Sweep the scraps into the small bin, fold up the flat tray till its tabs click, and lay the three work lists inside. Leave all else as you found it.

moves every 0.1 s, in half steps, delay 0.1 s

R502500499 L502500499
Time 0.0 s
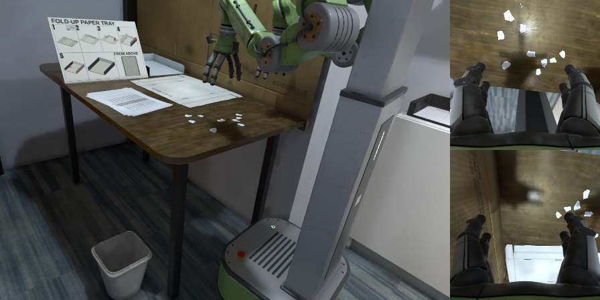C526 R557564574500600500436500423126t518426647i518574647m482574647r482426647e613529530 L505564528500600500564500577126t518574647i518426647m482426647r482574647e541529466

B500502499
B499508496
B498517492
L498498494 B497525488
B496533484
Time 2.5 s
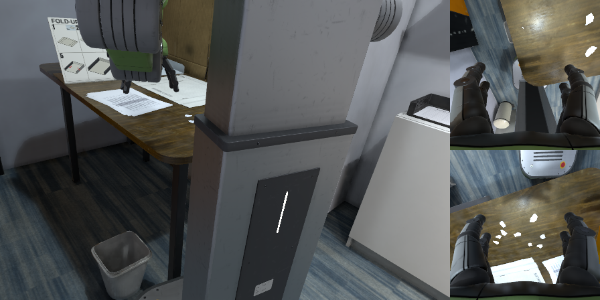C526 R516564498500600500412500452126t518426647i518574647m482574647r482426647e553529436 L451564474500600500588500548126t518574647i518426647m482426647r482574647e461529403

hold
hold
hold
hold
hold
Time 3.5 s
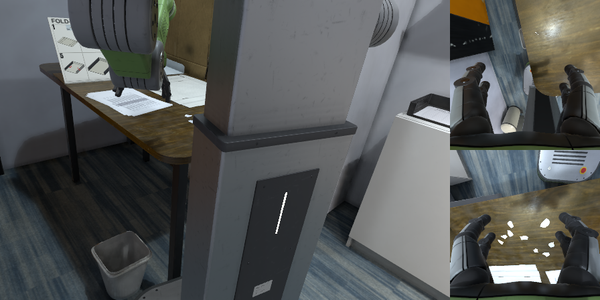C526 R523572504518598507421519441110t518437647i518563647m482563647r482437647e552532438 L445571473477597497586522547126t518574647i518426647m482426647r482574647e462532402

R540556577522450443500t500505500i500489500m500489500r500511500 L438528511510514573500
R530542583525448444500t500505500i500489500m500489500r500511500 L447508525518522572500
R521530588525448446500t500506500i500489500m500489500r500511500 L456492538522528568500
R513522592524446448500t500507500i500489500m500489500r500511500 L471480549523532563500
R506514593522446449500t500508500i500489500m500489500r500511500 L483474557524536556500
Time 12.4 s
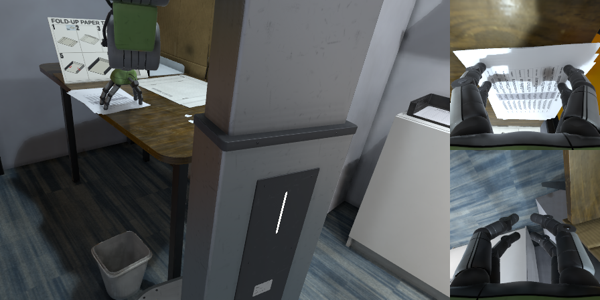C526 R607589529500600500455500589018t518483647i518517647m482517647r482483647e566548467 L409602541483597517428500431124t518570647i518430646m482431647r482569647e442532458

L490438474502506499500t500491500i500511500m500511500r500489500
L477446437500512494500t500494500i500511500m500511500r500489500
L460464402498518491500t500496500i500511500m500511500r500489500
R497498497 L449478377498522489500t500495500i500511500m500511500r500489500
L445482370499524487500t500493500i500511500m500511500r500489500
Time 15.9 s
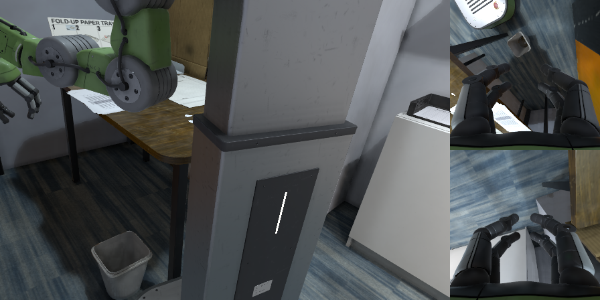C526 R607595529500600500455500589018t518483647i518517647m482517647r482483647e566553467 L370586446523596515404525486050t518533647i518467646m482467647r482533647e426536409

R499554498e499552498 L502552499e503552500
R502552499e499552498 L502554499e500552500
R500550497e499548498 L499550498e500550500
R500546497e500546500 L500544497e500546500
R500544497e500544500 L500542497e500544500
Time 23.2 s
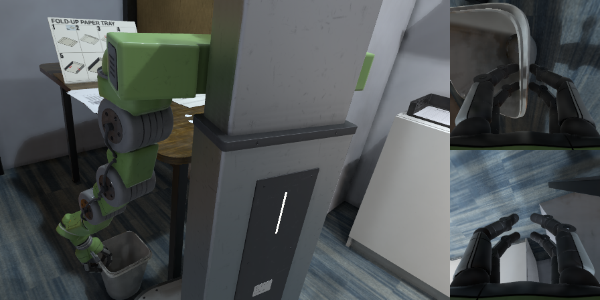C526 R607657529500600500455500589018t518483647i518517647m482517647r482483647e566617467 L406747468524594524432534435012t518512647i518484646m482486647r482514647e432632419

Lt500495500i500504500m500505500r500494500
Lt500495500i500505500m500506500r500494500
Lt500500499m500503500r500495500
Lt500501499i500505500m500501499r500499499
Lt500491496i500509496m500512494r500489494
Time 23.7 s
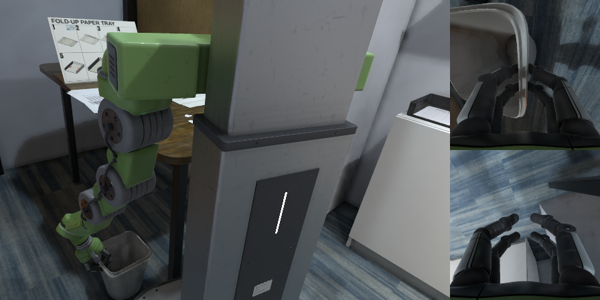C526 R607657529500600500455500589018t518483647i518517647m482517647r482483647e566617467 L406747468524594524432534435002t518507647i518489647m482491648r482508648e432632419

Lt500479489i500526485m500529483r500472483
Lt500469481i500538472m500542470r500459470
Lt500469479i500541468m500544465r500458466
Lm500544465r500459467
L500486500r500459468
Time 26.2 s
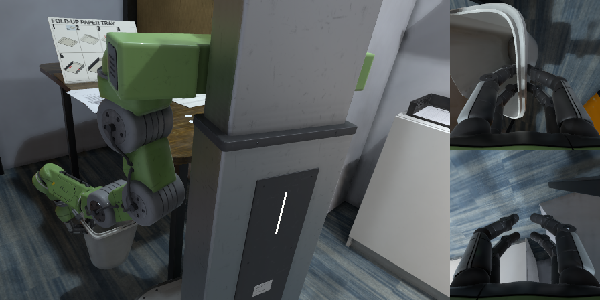C526 R607657529500600500455500589018t518483647i518517647m482517647r482483647e566617467 L396698464524594523432533435000t518504645i518491646m482492646r482504645e444623408

R500488500e499484498 L500486500e498490501
R500478500e499474498 L499476498e498480501
R500468497e499468498 L499468498e498470501
R500462497e500466500 L502462499e500464500
R502454499e500458500 L502454499e500460500
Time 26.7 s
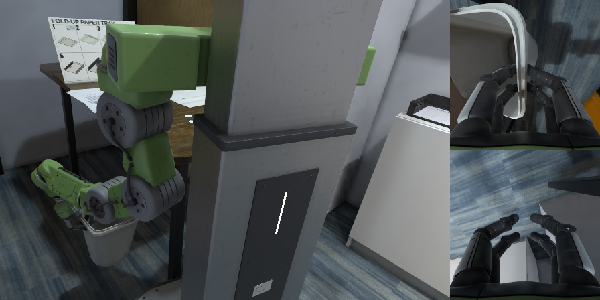C526 R607652529500600500455500589018t518483647i518517647m482517647r482483647e566612467 L396693465524594523432534435000t518504645i518491646m482492646r482504646e444619408

R502450499e501454502 L500448500e500456500
R499448498e500452500 L499448498502500499500e498454501
R499450498e500452500 L499450498e498452501
R500454500e500456500 L499454498e498454501
R502456499e500458500 L500456500e498456501
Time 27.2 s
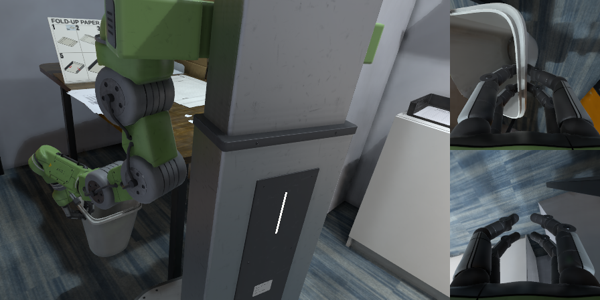C526 R607640529500600500455500589018t518483647i518517647m482517647r482483647e566600467 L396680465524594524432534435000t518504645i518491646m482492646r482504646e444607407

R502456499e500458500 L502456499m500545464r500461470e500458500
R500458497e500458500 L502458499e500458500
R499456498e500458500 L499456498e498458501
R500458500e500460500 L499456498e498458501
R500456500e500458500 L500454500e500458500
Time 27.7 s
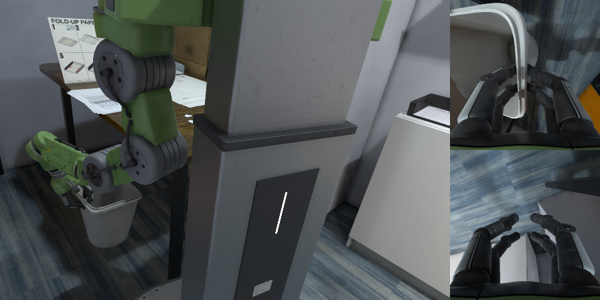C526 R607628529500600500455500589018t518483647i518517647m482517647r482483647e566588467 L396669465524594524432534435000t518504645i518491646m482492646r482505646e444596408

R500458497e500458500 L502458499e500458500
R500456497e500458500 L502456499e498456501
R502458499e500458500 L500456497e498456501
R500456500e500456500 L499454498e498458501
R500456497e500458500 L499454498e498458501
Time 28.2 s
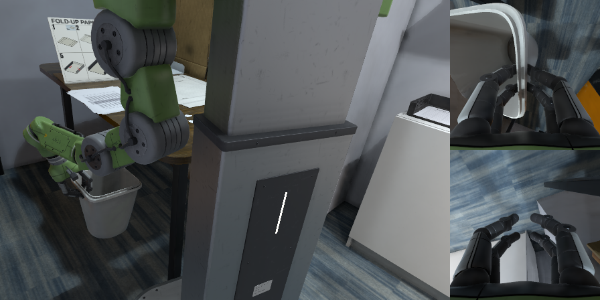C526 R607617529500600500455500589018t518483647i518517647m482517647r482483647e566577467 L396658465524594524432534435000t518504645i518491646m482492646r482505646e444584407

R500458497e500460500 L500458500e498458501
R500458497e500460500 L502460499e498458501
R500458500e500458500 L502458499e498458501
R500456500e500458500 L499454498e500458500
R500458497e500460500 L499458498e498460501
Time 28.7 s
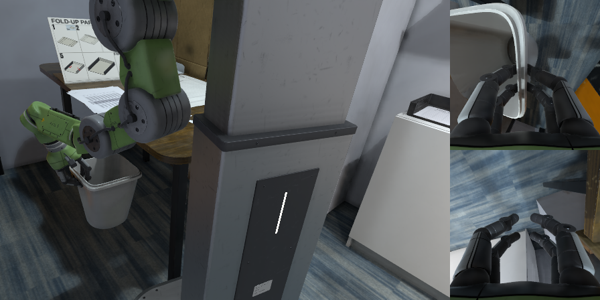C526 R607606529500600500455500589018t518483647i518517647m482517647r482483647e566566467 L396647465524594524432534435000t518504645i518491646m482492646r482505646e444573408

R500460497e500460500 L499458498e498460501
R500458497e500460500 L502458499e500460500
R502458499e500460500 L502458499e500460500
R502460499e500462500 L500460497i500542466r500461471e498460501
R499464498e500464500 L499462498e498462501
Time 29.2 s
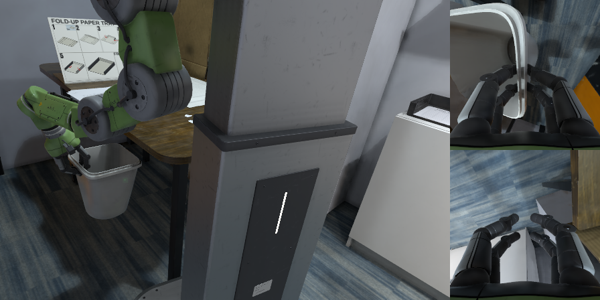C526 R607595529500600500455500589018t518483647i518517647m482517647r482483647e566555467 L396636465524594524432534435000t518504645i518491646m482492646r482505646e444562407

R499472498e499470498 L499470498e498466501
R500482497e499478498 L502480499e498474501
R502490499e500488500 Le498486501
hold
hold
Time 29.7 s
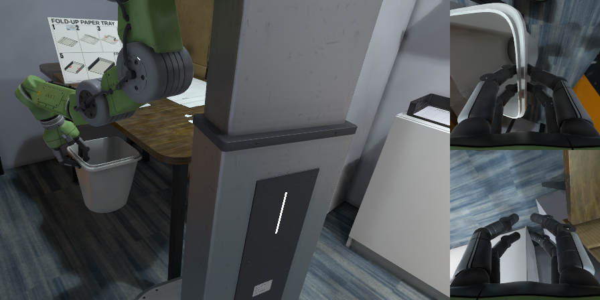C526 R607589529500600500455500589018t518483647i518517647m482517647r482483647e566548467 L396630465524594524432534435000t518504645i518491646m482492646r482505646e443555408

hold
hold
L499496498
hold
R492496499500502500500t500497500i500503500m500503500r500497500 L500490497
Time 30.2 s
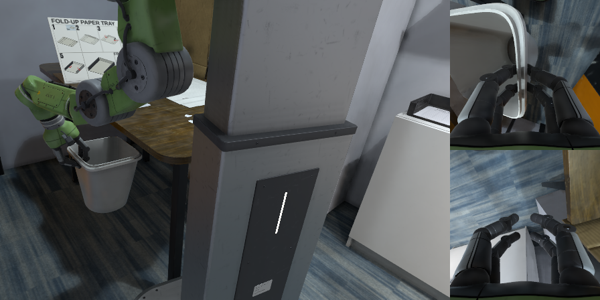C526 R607589529500600500455500589018t518483647i518517647m482517647r482483647e566548467 L396630465524594524432534435000t518504645i518491646m482492646r482505646e443555408

R477496504502504499500 L500482497
R457496511502508499500t500498500 L499474498
R437498515500512497500 L499470498
R416498522502516496500 L500470497m500545463r500461472
R397496528502520496500 L502472499
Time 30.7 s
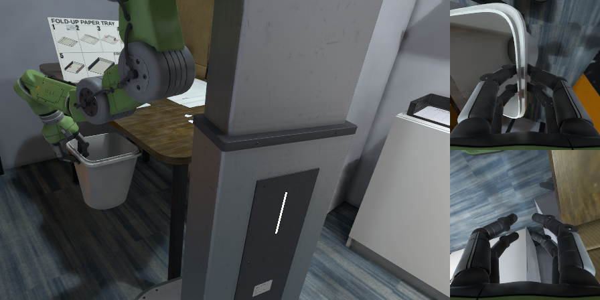C526 R598588531502600500460500592023t518480647i518520647m482520647r482480647e562548466 L396625465524594524432534435000t518504645i518491646m482492646r482505646e444553407

R386494530502522496500 L500480500
R380496533502522496500 L500490497
R379496534502522496500 L500496497
R379496534502522496500e469488522
R380496533502522496500e468488528
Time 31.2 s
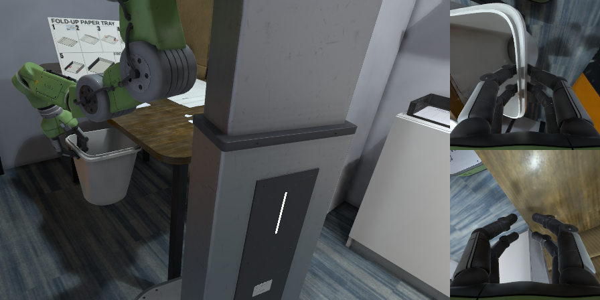C526 R568588540507600501479501598023t518480647i518520647m482520647r482480647e553545466 L396621464524594524432534435000t518504645i518491646m482492646r482505646e444552407

R383496533503522497500e467486532
R393496529502520499500e466484535 L502498499502500499500
R412496524502518499500
R434496518502514499500
R452496512502508499500 L500496497
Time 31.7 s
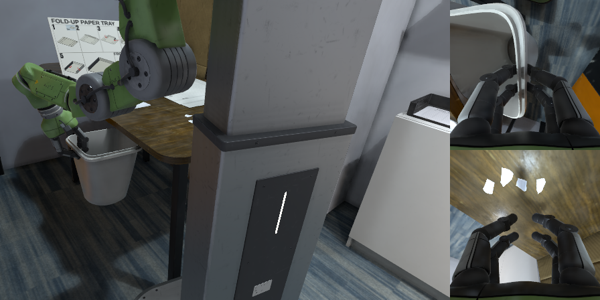C526 R537587549512599500500500600023t518480647i518520647m482520647r482480647e543540475 L396621465524594524432534435000t518504645i518491646m482492646r482505646e444552407

R474498507501504502500
R490498501501502502500
hold
R502498499
hold
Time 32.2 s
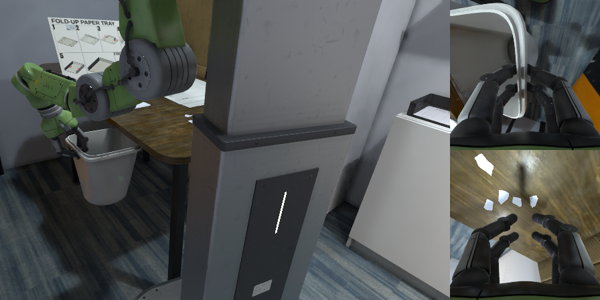C526 R532587550512599500503500600023t518480647i518520647m482520647r482480647e541540477 L396621464524594524432534435000t518504645i518491646m482492646r482505646e444552407

R500510500500498500500 L500498500
R500530500500496500500
R497550500500494500500
R496566501500494500500
R497564503501494502500
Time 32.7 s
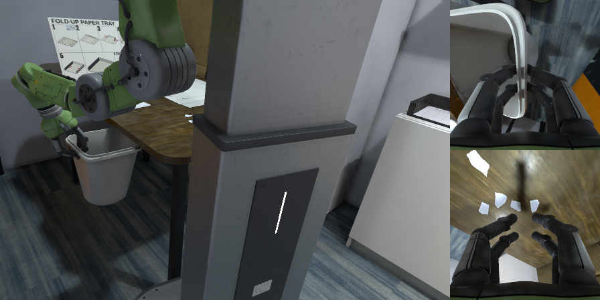C526 R531595551513599500500500600023t518480647i518520647m482520647r482480647e541543476 L396621465525594524432534435000t518504645i518491646m482492646r482505646e444552407

R500550500 Li500543465r500462473
R499530498501494502500
R493512498500484500500
R473510494500476500500i500501500
R447510491500470500500t500499500
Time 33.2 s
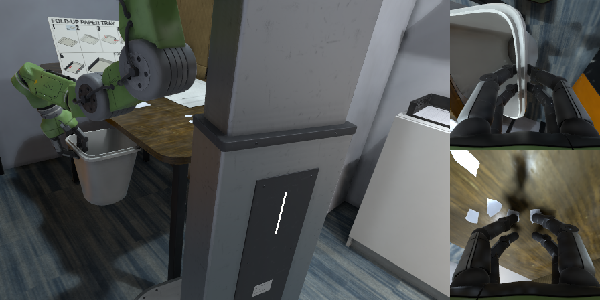C526 R530603551512599501490500600022t518481646i518519646m482520647r482480647e541547476 L396621464524594524432534435000t518504645i518491646m482492646r482505646e444552407

R418510481500474500500t500498501i500502501
R394508473500482500500t501497501
R382508465499486498500t501496501
R381508463499486498500i500503501e456498498
R381510460500482500500t501496502e455500497
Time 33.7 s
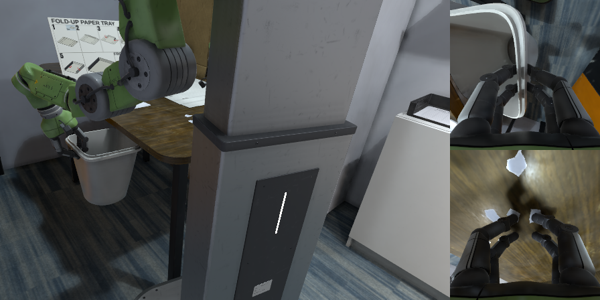C526 R502603546512599504470500596022t518481646i518519646m482520647r482480647e531546475 L396621464524594524432534435000t518504645i518491646m482492646r482505646e444552407

R383510456500476500500i500503502e454500495
R384510449498472501500i500503502e452498494 Le498498501
R388510444498472501500e452498491 Le498496501
R391510438500472500500t501496501
R393512434500474500500i500503501
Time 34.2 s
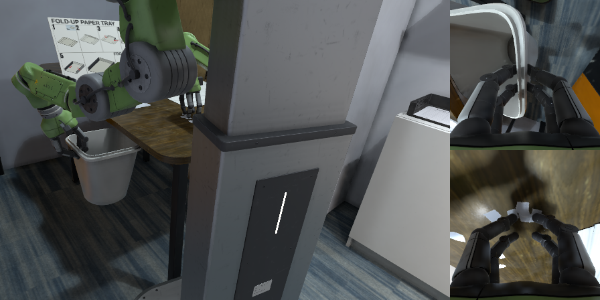C526 R475603535511599507451499587024t518480647i518520647m482520647r482480647e521545474 L396621464524594524432534435000t518504645i518491646m482492646r482505646e444552407

R396512426498476501500
R401512422497480500500
R404512420499486498500t500498501
R407512417500490500500
R414512419500492500500
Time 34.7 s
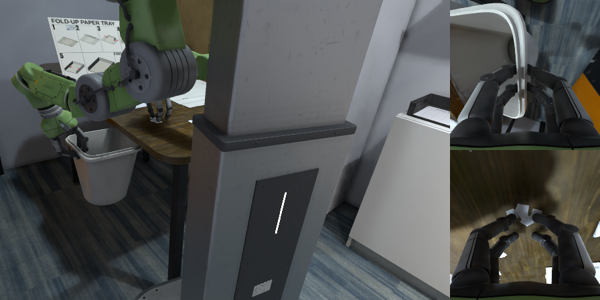C526 R448603517510599508436500577025t518479646i518520646m482520647r482480647e508541470 L396621464524594524432534435000t518504645i518491646m482492646r482505646e444552407

R424512425500494500500
R434512433
R442512439t501498502
R447512442
R449512444
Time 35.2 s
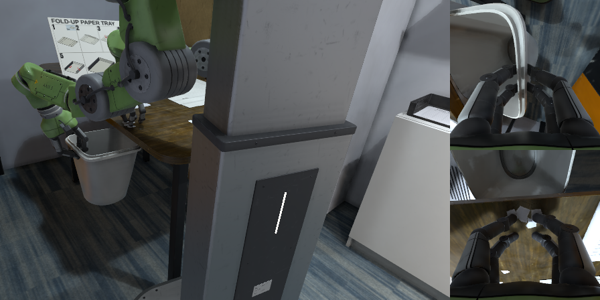C526 R429603500509599509433499575024t518480647i518520646m482520647r482480647e495536465 L396621464524594524432534435000t518504645i518491646m482492646r482505646e444552407

R469490461500498500500e477492488 Le498498501
R504452489
R554432519500496503500t500501499i500499500
R611452539498492501500i500498499
R645472548499488498500t499502499
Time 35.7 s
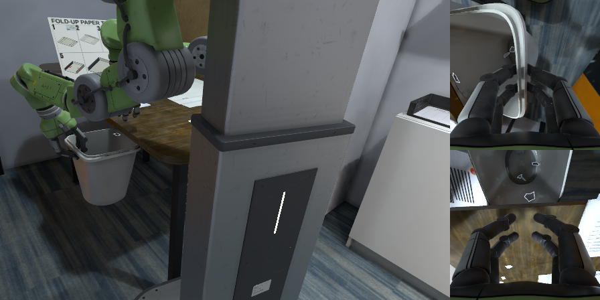C526 R430595497508599509431499573027t519479648i518522647m482520647r482480647e495534463 L395622464525594524432534435000t518504645i518491646m482492646r482505646e444552407

R655480551500488497500e608536493 Le496498501
R655482553500488497500e603532490
R655484553500486497500e594524487
R651484552499486496500e585518485 Li500543464m500545462r500462474
R643484548499488496500
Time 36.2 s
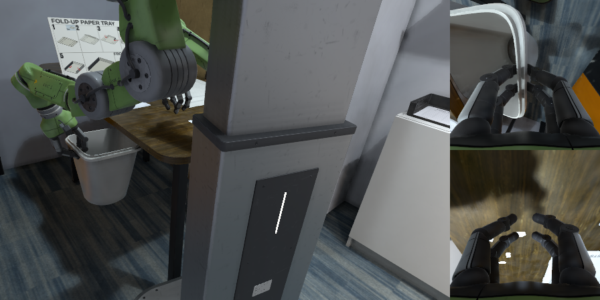C526 R471589511506599510423498564025t518480647i518520647m482520647r482480647e524543460 L396621464525594524432534435000t518504645i518491646m482492646r482505646e444551407

R619486540500490497500
R587490527500494497500
R554494517
R522496507500498497500
R506498500
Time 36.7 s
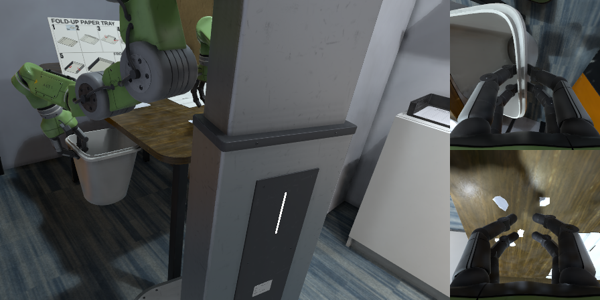C526 R494587519506599510419499559025t518480647i518520647m482520647r482480647e537545456 L396621464525594524432534435000t518504645i518491646m482493646r482505646e444551407

hold
hold
hold
hold
R504500502
hold
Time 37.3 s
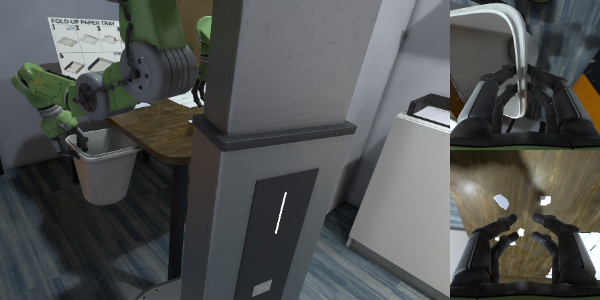C526 R494587519507599510419500558025t518480647i518520647m482520647r482480647e537545456 L396621464525594524432534435000t518504645i518491646m482493646r482505646e444551407

hold
hold
R508504491500512500500t500502500i500498500m500499500r500501500
R517510483500524500500t500509497i500489496m500489496r500511496
R526518469500540500500t500503500i500498500m500498500r500502500
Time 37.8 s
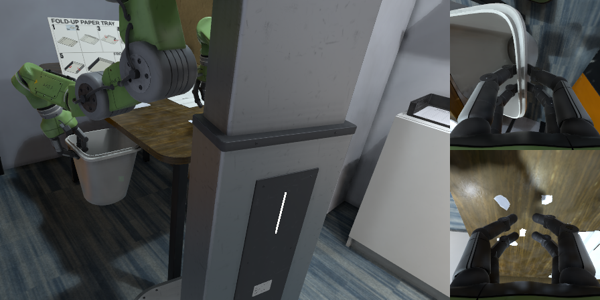C526 R495588519508599510422500563022t518481647i518519646m482519647r482481647e538545456 L396621465525594524432534435000t518504645i518491646m482493646r482505646e444551407

R534526460500554500500t500505498i500494498m500494498r500506498
R540532455500564500500t500512495i500484494m500483493r500517493
R542534453500566500500t500499500i500501501m500501501r500499501
R537536457500558500500t500495502m500506503r500494503
R529540467500546500500
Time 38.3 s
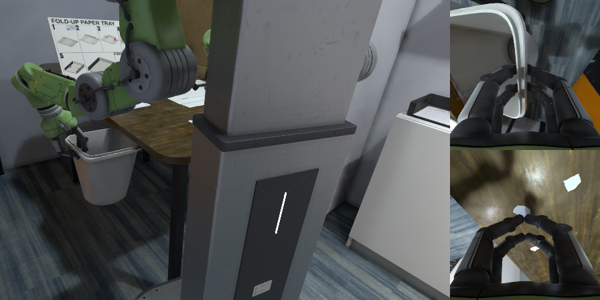C526 R505597507512599504469500595009t518487645i518512645m482512645r482488645e547544445 L396621464525594524432534435000t518504645i518491646m482493646r482505646e444551407

R518542481500528500500
R503542492
R479526494500506500500
R454512490500508500500i500501501
R420510484
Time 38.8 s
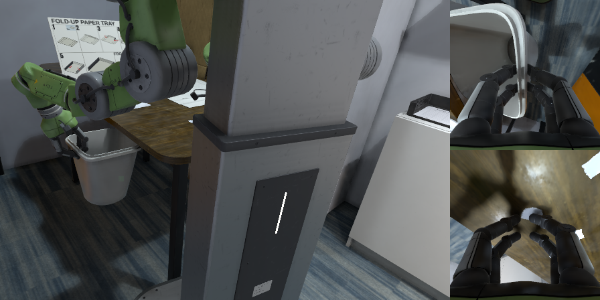C526 R504603504512599503483499599012t518486645i518514645m482515646r482484646e548546444 L396621464524594524432534435000t518504645i518491646m482493646r482505646e444551407

R394510481500502500500t501496502i500503502
R379510480
R378510479t502495503i500505503
R377510477497500500500t502494503
R378512476t502494503i500506503
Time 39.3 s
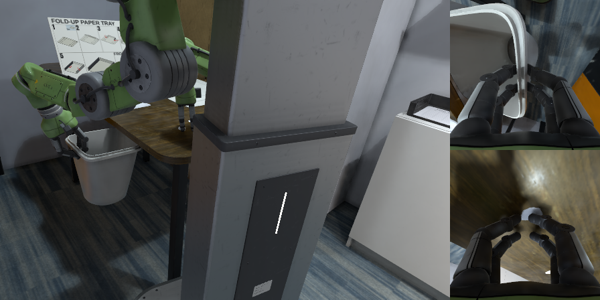C526 R476603500512599503485499599011t518487645i518514646m482516646r482484646e533544453 L396621464524594524432534435000t518504645i518491646m482493646r482505646e444551407

R380512477t501494503
R382512478t501494503i500506503
R391512478t501494503i500506503
R401514480i500506502
R415514481t501494502i500506502
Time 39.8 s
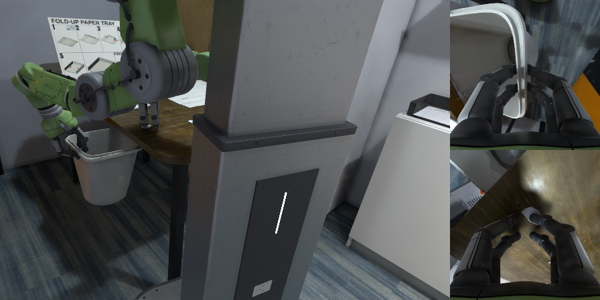C526 R443603495512599502486500599015t519484647i518516647m482516646r482484646e505536462 L396621464524594524432534435000t518504645i518491646m482493646r482505646e444551407

R425514483t500495502
R430514484t500495502
R433512484
R443500486
R464484492t500503498
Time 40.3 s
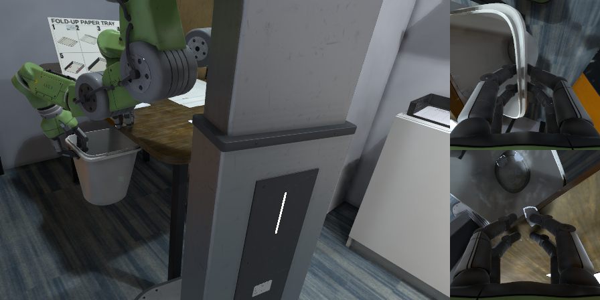C526 R425603492512599502486500599020t519480649i518515646m482516646r482484646e490530464 L396621464524594524432534435000t518504645i518491646m482493646r482505646e444551407

R516456510501496502500t500504498i500502501 Le500508500
R577438528501494502500t500504498i500497499e572538498 L504494499502500499500e500506500
R626452544501492502500i500496498e604554497 Lr500463475
R648476557500488500500 Le498502501
R653486560499488498500i500498499
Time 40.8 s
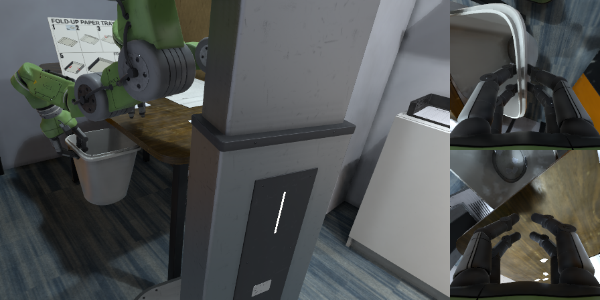C526 R440593499511599503481499598018t519484646i518517647m482516646r482484646e500533464 L396621465525594524432535435000t518504645i518491646m482493646r482505646e444552407

R653494560499488496500
R652488562499488496500
R652488562499486496500
R653488560500486497500
R654488562500488497500
